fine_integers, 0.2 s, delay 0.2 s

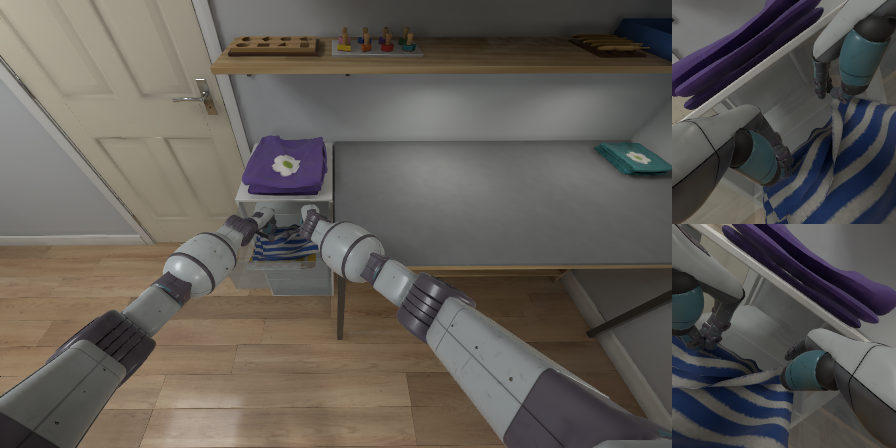R 873 105 665, 23 3 -97, 97 9 23, 23, tips 28 86 131, 30 130 154, 6 130 155. L 870 266 652, 23 -4 -97, -96 13 -24, 0, tips 20 -48 153, 30 -62 155, 6 -64 155. Base. Head 0 49. Camera 163 0 1493, 66 0 -75, 0 -100 0
87254,10497,66479,19992,22070,2732,2332,2811,8601,13094,2998,12969,15354,551,12978,15472,86963,26614,65210,-19587,22402,-2768,0,1973,-4821,15324,3046,-6155,15451,561,-6354,15455,0,0,0,-7,8496

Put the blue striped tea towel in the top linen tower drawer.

87002,10504,66894,19840,21915,2979,2697,2207,8223,13430,2999,12944,15442,560,13078,15437,86966,26613,65212,-19586,22403,-2769,0,2074,-5212,15226,3089,-6490,15459,574,-6387,15469,1,-9,1,-2,8479
